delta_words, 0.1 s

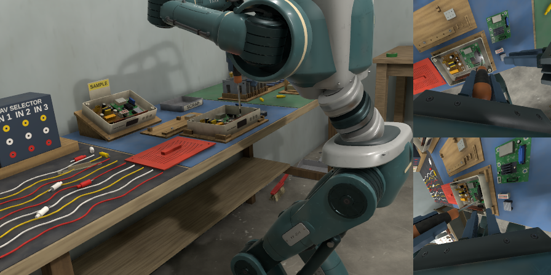R 136 259 1363, -41 74 -53, 46 67 58, 19. L 81 195 1299, 2 100 -1, 95 -1 31, 29. Base. Camera 376, -3 31 95, 100 8 0

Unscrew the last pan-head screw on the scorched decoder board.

R right 0 tipaway 0 L right 1 cw 29 close 29 B500500500
